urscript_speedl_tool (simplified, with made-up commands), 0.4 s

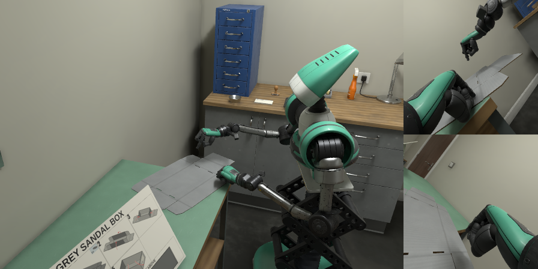R -2 820 1583, -62 74 -25, -69 -67 -27, 0, tips 21 44 81, 17 48 125, 6 43 74, -10 40 67, -22 39 60. L 120 915 1424, -44 77 46, 54 64 -55, 0, tips 21 -44 80, 17 -51 125, 6 -43 75, -10 -41 67, -22 -39 60. Base. Camera 926, 1 43 90, 100 -2 0

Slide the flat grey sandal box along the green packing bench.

right: speedl(in_tool([0.000, 0.000, 0.000, 0.00, 0.00, 0.00]), a=5)
right: rq_move(255)
right: set_thumb([0.000, 0.000, 0.000])
right: set_index([0.000, 0.000, 0.000])
right: set_middle([0.000, 0.000, 0.000])
right: set_ring([0.000, 0.000, 0.000])
right: set_little([0.000, 0.000, 0.000])
left: speedl(in_tool([-0.005, -0.013, -0.017, -0.01, -0.01, -0.01]), a=5)
left: rq_move(255)
left: set_thumb([0.000, 0.000, 0.000])
left: set_index([0.000, 0.000, 0.000])
left: set_middle([0.000, 0.000, 0.000])
left: set_ring([0.000, 0.000, 0.000])
left: set_little([0.000, 0.000, 0.000])
set_base([0.000, 0.000, 0.000])
